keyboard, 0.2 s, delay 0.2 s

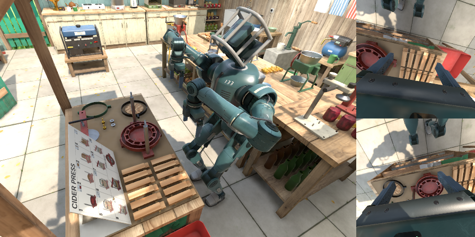R 12 513 957, 0 100 0, 42 0 -91, 110. L 88 570 634, 0 100 0, 43 0 -90, 110. Base. Camera 846, 3 64 77, 100 -5 0

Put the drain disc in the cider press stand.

B 10 -5 0.0
